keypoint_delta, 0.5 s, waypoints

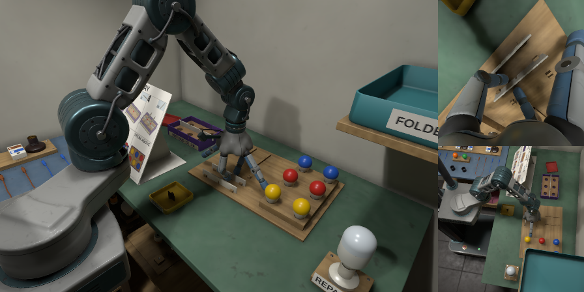R 56 501 673, 0 100 0, 66 0 75, 21, tips 0 -20 157, 124 0 138, 0 20 157, -124 0 138. Base. Camera 533, 1 51 86, 100 -3 0

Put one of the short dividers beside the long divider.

R500500500510500511490500489t500509500i500500500m500492500r500500500 B500500500
